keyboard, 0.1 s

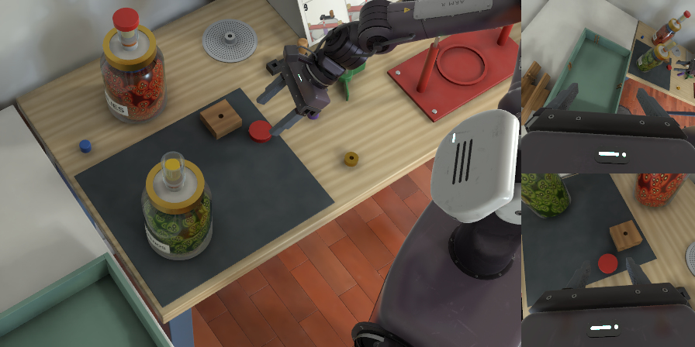R 71 1374 948, -64 74 -21, -32 0 95, 66. L -103 1079 238, -36 73 58, 65 -24 72, 110. Base. Camera 1433, 3 86 51, 100 -4 0

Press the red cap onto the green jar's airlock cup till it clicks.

-
